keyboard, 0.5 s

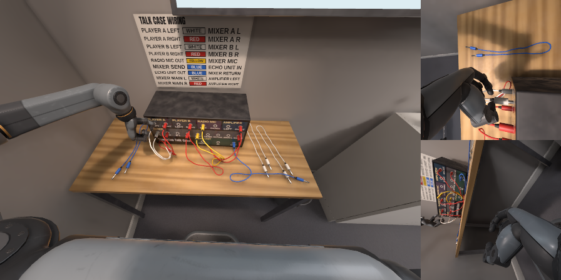R 147 705 -43, -95 -20 24, 12 49 87, 13, tips 17 26 108, 26 67 109, 6 44 75, -13 41 67. L -267 480 418, 58 73 35, 58 -68 44, 8, tips 17 -27 107, 25 -58 109, 6 -44 75, -13 -40 66. Base. Head 2 52. Camera 1441, 0 79 61, 100 0 0

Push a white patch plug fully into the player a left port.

L> x7 thumb 1 -6 -1 index 0 7 -3 middle 0 0 -1 ring 0 0 -1
